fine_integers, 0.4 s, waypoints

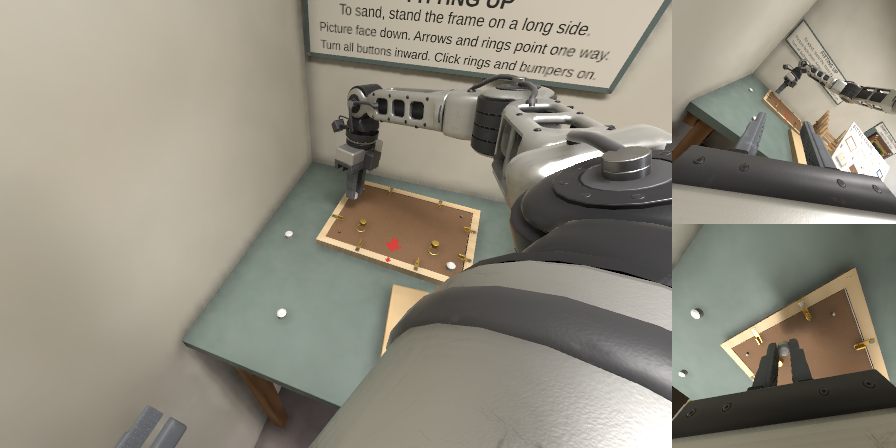R 444 -503 69, -4 16 -99, 2 -99 -16, 16. L 283 18 151, 36 -93 0, -78 -30 55, 49. Base. Head -47 46. Camera 95 -59 539, 47 -51 -72, -73 -68 0
44423,-50264,6950,-29810,-402,579,1650,28308,1842,15120,15915,-5152,10468,4862,0,0,0,-8253,8012

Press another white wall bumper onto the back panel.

46791,-57070,6449,-31350,61,222,0,28296,1822,15147,15912,-5153,10467,4862,-6,-1,7,-8194,8015
